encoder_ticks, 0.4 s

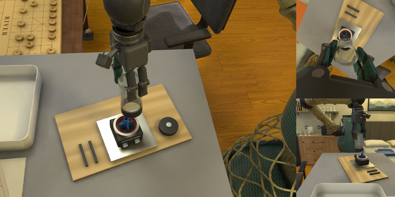R joints 132 33 63 98 -52 -83 -144, 714 -91 219, -4 8 -100, 31 -95 -8, 56. Torso joints 476. Camera 808 364 813, -17 -55 -81, -98 21 7
3547,2428,2762,3160,1453,1109,409,56,476

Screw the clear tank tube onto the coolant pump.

3517,2413,2765,3147,1436,1136,393,49,476
